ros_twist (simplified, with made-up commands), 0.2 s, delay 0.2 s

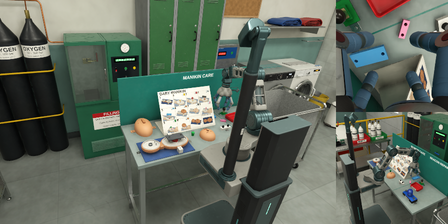R 507 -232 118, -3 3 -100, -38 93 4, 79, tips 0 -49 158, 49 0 157, 0 49 158, -49 0 157. Base. Camera -634 792 836, 79 -39 -47, -42 -91 5

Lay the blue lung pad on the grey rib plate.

twist: {linear: {x: 0.106, y: 0.096, z: -0.089}, angular: {x: 0.03, y: 0.02, z: 0.43}}
gripper: {position: 0.079}
thumb: {thumb_x: 0.000, thumb_y: 0.000, thumb_z: 0.000}
index: {index_x: 0.000, index_y: 0.000, index_z: 0.000}
middle: {middle_x: 0.000, middle_y: 0.000, middle_z: 0.000}
ring: {ring_x: 0.000, ring_y: 0.000, ring_z: 0.000}
cmd_vel: {linear: {x: 0.000, y: 0.000}, angular: {z: 0.00}}
